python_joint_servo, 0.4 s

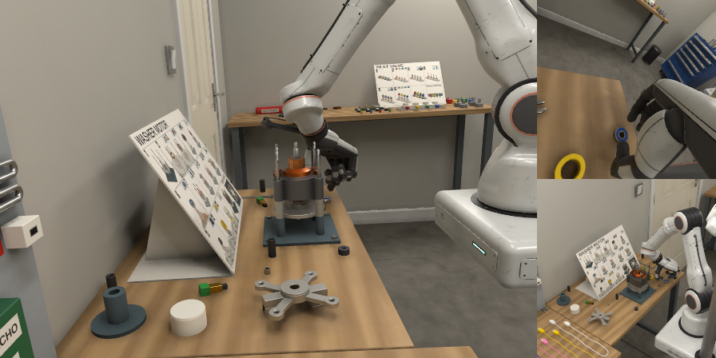R joints 23 19 123 -62 67 117, 398 -292 821, 0 0 -100, -61 -79 0, 25, tips 24 34 154, 24 99 156, 9 62 105, -14 57 93, -30 56 85. Torso joints 470. Base. Camera 528 767 1165, 2 -96 -27, -100 0 -6
arm.servo_j([0.407, 0.337, 2.143, -1.089, 1.172, 2.040])
arm.gripper.move(0.025)
arm.move_thumb(0.024, 0.034, 0.154)
arm.move_index(0.024, 0.099, 0.156)
arm.move_middle(0.009, 0.062, 0.105)
arm.move_ring(-0.014, 0.057, 0.093)
arm.move_little(-0.030, 0.056, 0.085)
torso.move(0.470)
base.move(0.000, 0.000, 0.000)

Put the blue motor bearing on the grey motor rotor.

arm.servo_j([0.406, 0.387, 2.140, -1.095, 1.137, 2.096])
arm.move_thumb(0.023, 0.035, 0.155)
arm.move_ring(-0.014, 0.057, 0.094)
arm.move_little(-0.030, 0.055, 0.084)
